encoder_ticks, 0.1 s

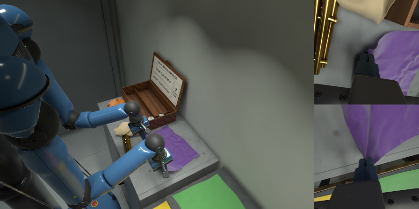R joints 1 -4 118 0 -103 -89, 443 -222 69, 20 0 -98, 98 -4 20, 2. L joints -33 8 105 -7 -103 119, 452 1 70, 20 0 -98, 98 -4 20, 2. Torso joints 789. Base. Camera 171 -632 880, 38 66 -65, 87 -50 0
2061,2008,3393,2050,872,1038,2,1669,2134,3248,1974,875,3399,2,789,0,0,2048

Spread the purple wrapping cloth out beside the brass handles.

2062,1997,3380,2050,850,1038,0,1667,2124,3234,1999,858,3409,0,789,0,0,2048
